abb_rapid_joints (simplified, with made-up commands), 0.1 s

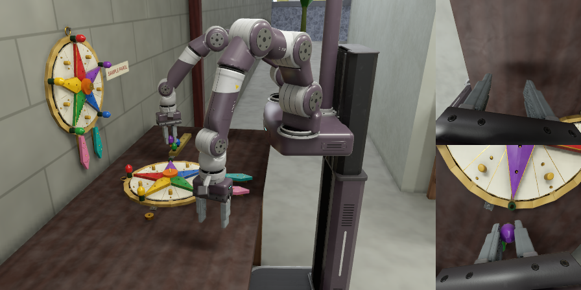R joints -6 44 24 71 0 41 69, 532 -137 104, -1 0 -100, 89 45 -1, 25. L joints 43 22 41 95 0 22 -155, 317 431 94, 0 0 -100, 93 -36 0, 58. Torso joints 784. Base. Camera 253 1251 642, 5 -93 -37, -100 -5 -2
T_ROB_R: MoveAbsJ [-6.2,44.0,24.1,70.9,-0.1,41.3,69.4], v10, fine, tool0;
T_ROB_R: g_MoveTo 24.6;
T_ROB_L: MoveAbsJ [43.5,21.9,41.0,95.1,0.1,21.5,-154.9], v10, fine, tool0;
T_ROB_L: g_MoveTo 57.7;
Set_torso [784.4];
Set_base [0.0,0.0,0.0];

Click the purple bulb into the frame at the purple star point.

T_ROB_R: MoveAbsJ [-8.6,47.2,24.3,68.8,0.7,39.8,70.5], v300, fine, tool0;
T_ROB_R: g_MoveTo 17.7;
T_ROB_L: MoveAbsJ [43.4,21.8,41.0,95.1,0.1,21.5,-154.9], v10, fine, tool0;
Set_base [0.1,0.0,0.0];
